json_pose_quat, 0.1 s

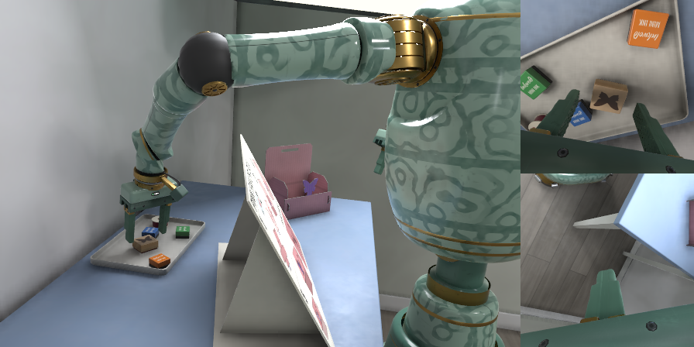R 477 -218 80, -2 42 -91, -3 91 42, 0. L 387 570 46, 16 3 -99, -22 98 0, 70. Base. Camera -517 836 467, 82 -50 -29, -51 -86 5
{"right": {"position": [0.477, -0.218, 0.080], "rotation": [0.007, 0.019, -0.977, -0.214], "gripper": 0.000}, "left": {"position": [0.387, 0.570, 0.046], "rotation": [0.083, -0.109, 0.991, 0.008], "gripper": 0.070}, "base": [0.000, 0.000, 0.000]}

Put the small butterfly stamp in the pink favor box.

{"right": {"position": [0.477, -0.219, 0.080]}, "left": {"position": [0.389, 0.571, 0.030], "rotation": [0.084, -0.109, 0.990, 0.008]}, "base": [0.000, 0.000, -0.001]}
